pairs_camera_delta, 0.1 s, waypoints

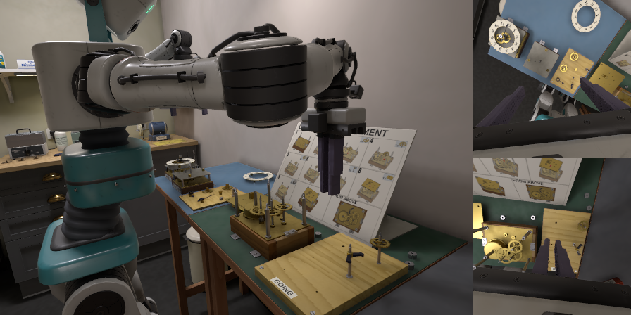R 197 64 579, 6 98 21, 45 16 -88, 12. L -182 -172 1042, 7 97 21, 91 3 -40, 128. Base. Camera 357, -7 -98 -21

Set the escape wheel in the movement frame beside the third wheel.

R: position x=+67 y=+18 z=-51 rotation rx=+0.1 ry=-2.5 rz=-0.5 | L: position x=+0 y=+0 z=+0 rotation rx=+0.1 ry=+0.3 rz=+0.2 | base forward=+0 left=+0 turn_left=+0.0
